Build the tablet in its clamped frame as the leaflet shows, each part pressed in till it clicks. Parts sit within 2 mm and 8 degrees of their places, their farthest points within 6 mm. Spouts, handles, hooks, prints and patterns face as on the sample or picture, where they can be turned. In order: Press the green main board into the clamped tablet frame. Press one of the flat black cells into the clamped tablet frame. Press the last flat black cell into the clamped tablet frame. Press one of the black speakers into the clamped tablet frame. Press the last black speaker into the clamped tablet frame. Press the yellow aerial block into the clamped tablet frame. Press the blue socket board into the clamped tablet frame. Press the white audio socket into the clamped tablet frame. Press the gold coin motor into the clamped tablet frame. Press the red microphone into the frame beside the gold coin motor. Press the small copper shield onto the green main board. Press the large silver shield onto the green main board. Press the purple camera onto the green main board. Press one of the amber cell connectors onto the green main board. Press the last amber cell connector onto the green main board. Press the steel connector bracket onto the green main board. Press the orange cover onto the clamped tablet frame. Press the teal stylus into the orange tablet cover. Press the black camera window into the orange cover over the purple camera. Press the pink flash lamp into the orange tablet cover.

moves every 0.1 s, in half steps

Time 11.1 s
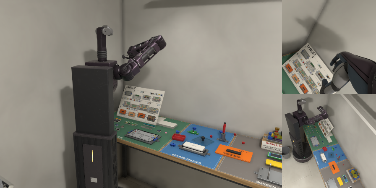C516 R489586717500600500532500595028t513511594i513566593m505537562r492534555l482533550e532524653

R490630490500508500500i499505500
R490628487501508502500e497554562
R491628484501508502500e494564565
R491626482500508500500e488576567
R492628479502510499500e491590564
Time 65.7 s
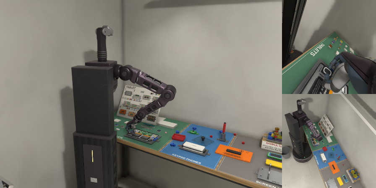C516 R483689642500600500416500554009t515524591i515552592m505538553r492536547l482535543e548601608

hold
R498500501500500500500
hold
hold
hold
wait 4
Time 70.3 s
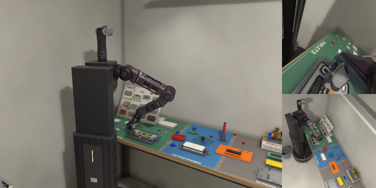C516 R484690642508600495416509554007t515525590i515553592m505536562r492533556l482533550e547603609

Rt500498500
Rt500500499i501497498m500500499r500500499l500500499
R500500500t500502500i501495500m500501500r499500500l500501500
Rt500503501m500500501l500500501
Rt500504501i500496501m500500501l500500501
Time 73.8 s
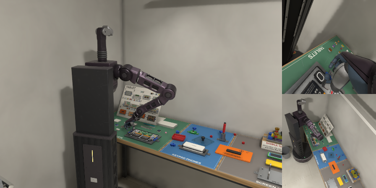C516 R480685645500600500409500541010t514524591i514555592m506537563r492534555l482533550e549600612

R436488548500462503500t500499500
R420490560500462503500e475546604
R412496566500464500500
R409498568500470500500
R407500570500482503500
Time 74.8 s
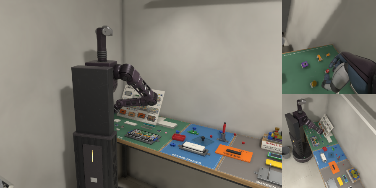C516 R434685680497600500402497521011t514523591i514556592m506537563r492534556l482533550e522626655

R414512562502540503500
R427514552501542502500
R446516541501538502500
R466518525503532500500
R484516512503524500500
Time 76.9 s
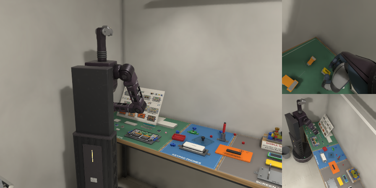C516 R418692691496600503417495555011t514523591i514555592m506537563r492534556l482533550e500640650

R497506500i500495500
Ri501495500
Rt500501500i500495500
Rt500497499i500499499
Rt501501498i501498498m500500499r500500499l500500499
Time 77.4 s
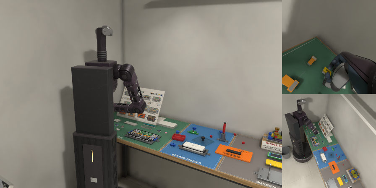C516 R418693691496600503417495555004t514527591i515548592m506537563r492534556l482533550e500640650

R500500500t501504497i501496497m500500497r500500497l501500498
R505490496500494500500
R514480492500490500500t501505499i501494498m500500497r500500498l501500498
R537476482500492500500t500505499m500500497r500500498l500500498
R561476472r500500498l500500498
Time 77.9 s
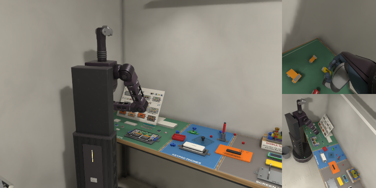C516 R422690689495600503414495551003t515527590i516547592m506537559r492534552l483533547e505638650

R584478459500504500500t500506498i501494497m500500497r500500498l500500498
R598482451500508500500t501507498r500500498l500500498e592468443
R603488448500510500500e591458434
R605492446499512498500i501493496m500500498r500500498l500501498e586452425
R608492447499518498500e580446417
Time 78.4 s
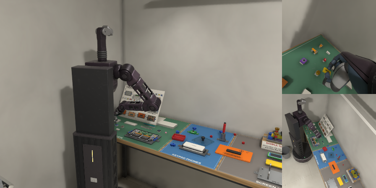C516 R448685676496600503418495557002t515527591i516547592m506537555r492534549l482533545e528629634

R608494447499522498500
R608496447500526500500m500501498r499501499l500501499
R606498448500532500500
R603498448500540500500
R605500446499546498500
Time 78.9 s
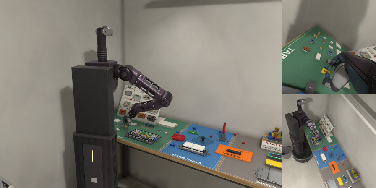C516 R477684662496600504437495577003t515527591i516547592m506538553r491534548l482534543e543611610

R606502448499552498500t500507496i500494497r500501499l500501500
R606502448500558500500
R606504448502564499500e502440436
R606506448500568497500e499448448
R604508449499572498500e498458464
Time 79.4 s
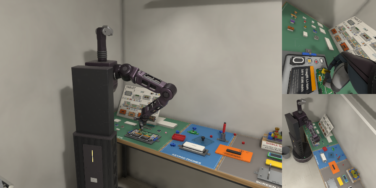C516 R503684649499600505479495598003t514527591i515547592m506538553r491535547l482535543e545594592

R606510448499574498500e507462490
R596512455500574497500e512476509
R581514464500572497500e508494514
R556518475500560497500e501508504
R532518486500542497500
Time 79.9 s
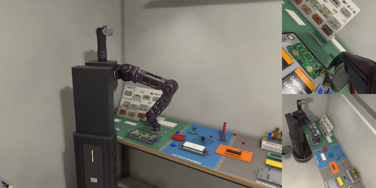C516 R528688636502600505545495589003t514527591i515547592m506538553r491535547l482535543e547589592

R512512493499522498500
R503504498
R500500500499502498500
hold
R498500501500502500500t502508496i502493496r500501500
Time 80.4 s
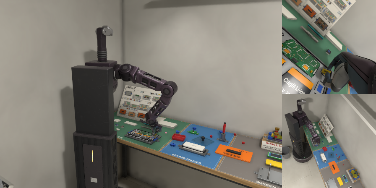C516 R530689635503600504554495584003t514527591i515547592m506538553r491535547l482535543e546591591

R498500501500512500500t502509495i502492495
R501502502500524500500t502510495
R501502502500530500500i501491495
R500500500500528500500
R498504501500518500500
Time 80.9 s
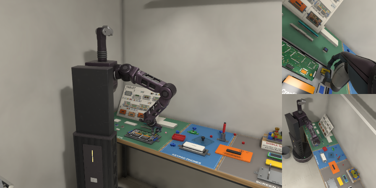C516 R531690635503600504567495574002t515528590i519547592m506538553r491536547l482535543e544594588

R500508503
R500508503
R498506501t500505499i499496498
R498504501t500502500i499499499m500500502r500500501l500499501
R498502501t499497501i497505501m500500505r500497503l500499503
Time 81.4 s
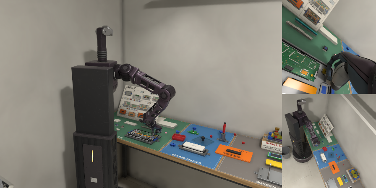C516 R531691635503600504571495570000t515534588i518542590m506538553r491536547l481535543e542596587

Rt499493502i497510502m500499508r500498507l500499504
Ri498510502l501498505
Rt500494502i499506501m500500505r500500504l501499504
Ri499502500l501499502
Rt500496502r500500501l500500501
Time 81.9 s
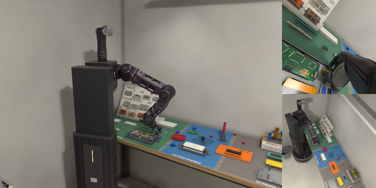C516 R531691635503600504571495570005t514527590i515553592m506537562r492534555l482533549e543596587

Rr500500501
R497500500t500496502
R496500498
R496496498498500501500
R497492500494500505500t500503501i501495500
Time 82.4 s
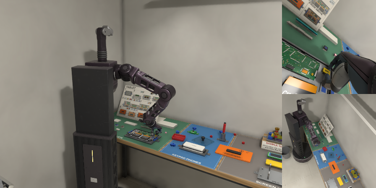C516 R530691634502600502571497570009t514524592i515552592m506537562r492534556l482533550e543596587

R500492503485500514500t500505499
R498496504478500521500t500505499i500495500
R501498504484500515500t500504499i500495500
R500500503i500495500
R498506501t500503500
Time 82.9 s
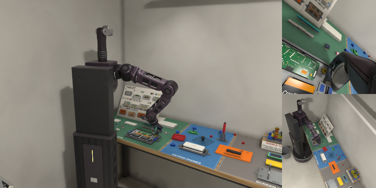C516 R530690635491599491571512570000t514530591i516544592m506537562r492534556l482533550e547590594

R497514500502500499500t500503500i500497499
R497516500506500495500t500504500
R497516500510500490500t500504500
R496522498512500489500
R496526498510500490500
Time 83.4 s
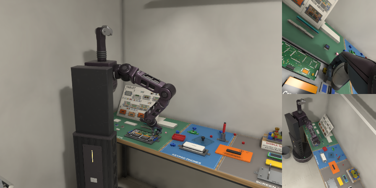C516 R530692635499600499571502570000t514533589i516543590m506537562r492534556l482533550e544595589

R499526498
R500522500t501502502i500499502
R500512500
R500498500t501493502i499509503
R498484501t501491502i498511503
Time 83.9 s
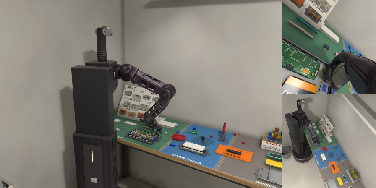C516 R530691635499600500571500570000t515531590i516547591m506537563r492534556l482533550e543595588

R497472502t500491502i498511502
R496476501t500497500i499503500
Rt500501500i500499500
Ri500498499
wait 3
R500498503
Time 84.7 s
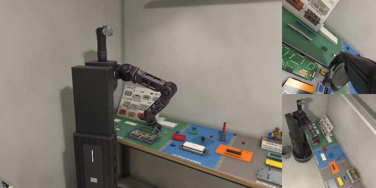C516 R530688634500600500571500570005t515527591i515552591m506537563r492534556l482533550e545592590

hold
hold
hold
R492492506500494500500t499492500i499508500
R484486512500486500500
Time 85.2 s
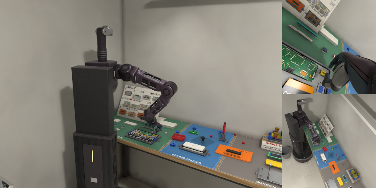C516 R529687635500600500569500572011t514523591i514556591m506537563r492534556l482533550e546591590

R467484522500470500500
R448486534502454499500
R432488546502442499500
R420492553500434500500
R415496556500432500500
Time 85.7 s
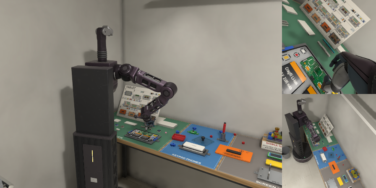C516 R513684646500600500528499596017t514519591i514560591m506537563r492534556l482533550e546593592

R413498558500434500500
R412500559501434502500
R413500558501438502500
R414502559501442502500
R414502559501446502500
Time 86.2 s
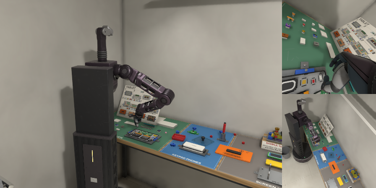C516 R491684661500600502472498596017t514519591i514560591m506537563r492534556l482533550e543606599

R413504558501450502500e488552571
R413504558501454502500
R414506559498458501500
R413508558498460501500
R415508556501462502500
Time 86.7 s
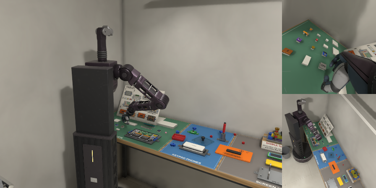C516 R468685677499600502436498577017t514519591i514560591m506537563r492534556l482533550e538620620

R418510554501464502500
R424512549501464502500
R437512542500466500500
R459514528500474500500
R475514516501484502500
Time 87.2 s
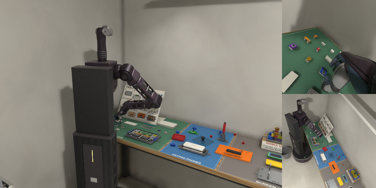C516 R453689688498600502417497556017t514519591i514560591m506537563r492534556l482533550e529626641

R489508506
R496502501
hold
hold
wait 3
R498500497
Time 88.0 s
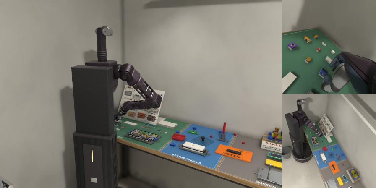C516 R452690688497600502416496555017t514519591i514560591m506537563r492534556l482533550e528626643

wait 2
R498500501
hold
R498504501499498498500
R497512500
R496516501500498500500
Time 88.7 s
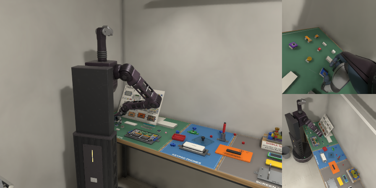C516 R452691688498600502416497554017t514519591i514560591m506537563r492534556l482533550e527627643

R497514500
R499510498t501505500i501495500
R499506498
Ri501495500
R498502501i500495500
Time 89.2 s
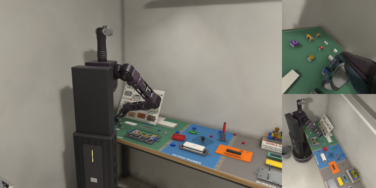C516 R452693688497600502416497553010t515524591i515555591m506537563r492534556l482533550e527627643

Ri500495500
Rt500502499i500495500
Rt499500499i500499499
Rt500503498i501497498m500499498r500500498l500500499e498504491
Rt500505498i501495497m500500497l501500498e488520471
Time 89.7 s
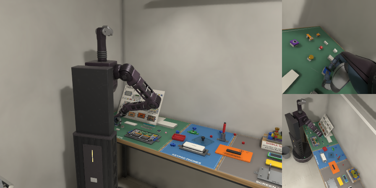C516 R452693688497600502416497553009t514524590i515552592m506537562r492534555l482533550e526628642

Rr500500497e478532451
Rt501506498i501493497m500500497l501501498e471536444
Rr500500498l501500498e464536445
Rm500500497r500500498l500500498e458536444
Rr500500498l500500498e451536444
